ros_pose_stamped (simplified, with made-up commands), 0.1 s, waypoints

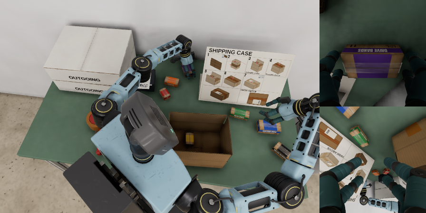R 565 -200 245, -1 53 -85, -100 -1 0, 35, tips 19 -26 131, 19 26 131, -19 25 131, -19 -25 131. L 672 302 26, 18 -11 -98, 53 85 0, 110, tips 19 63 132, 19 -63 131, -19 -63 131, -19 63 131. Base. Camera -57 -200 1062, 35 37 -86, 70 -72 -2
right_pose: {position: {x: 0.5652, y: -0.2005, z: 0.2452}, orientation: {x: -0.682, y: 0.677, z: 0.196, w: 0.193}}
right_gripper: {position: 0.0351}
right_thumb: {thumb_x: 0.0187, thumb_y: -0.0255, thumb_z: 0.1313}
right_index: {index_x: 0.0186, index_y: 0.0257, index_z: 0.1309}
right_middle: {middle_x: -0.0186, middle_y: 0.0251, middle_z: 0.1314}
right_ring: {ring_x: -0.0186, ring_y: -0.0253, ring_z: 0.1310}
left_pose: {position: {x: 0.6716, y: 0.3022, z: 0.0258}, orientation: {x: 0.274, y: 0.956, z: -0.028, w: 0.100}}
left_gripper: {position: 0.1100}
left_thumb: {thumb_x: 0.0186, thumb_y: 0.0631, thumb_z: 0.1315}
left_index: {index_x: 0.0186, index_y: -0.0631, index_z: 0.1309}
left_middle: {middle_x: -0.0186, middle_y: -0.0629, middle_z: 0.1309}
left_ring: {ring_x: -0.0186, ring_y: 0.0631, ring_z: 0.1312}
base: {forward: 0.0000, left: 0.0000, turn_left: 0.000}

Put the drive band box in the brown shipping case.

right_pose: {position: {x: 0.5650, y: -0.2010, z: 0.2452}, orientation: {x: -0.683, y: 0.678, z: 0.199, w: 0.187}}
right_gripper: {position: 0.0349}
right_thumb: {thumb_x: 0.0187, thumb_y: -0.0252, thumb_z: 0.1316}
right_index: {index_x: 0.0186, index_y: 0.0259, index_z: 0.1315}
right_middle: {middle_x: -0.0186, middle_y: 0.0253, middle_z: 0.1313}
right_ring: {ring_x: -0.0186, ring_y: -0.0251, ring_z: 0.1311}
left_pose: {position: {x: 0.6720, y: 0.3022, z: 0.0234}, orientation: {x: 0.274, y: 0.956, z: -0.027, w: 0.101}}
left_gripper: {position: 0.1102}
left_thumb: {thumb_x: 0.0186, thumb_y: 0.0634, thumb_z: 0.1318}
left_index: {index_x: 0.0186, index_y: -0.0627, index_z: 0.1308}
left_middle: {middle_x: -0.0186, middle_y: -0.0623, middle_z: 0.1307}
left_ring: {ring_x: -0.0186, ring_y: 0.0624, ring_z: 0.1306}
base: {forward: 0.0005, left: 0.0004, turn_left: -0.001}
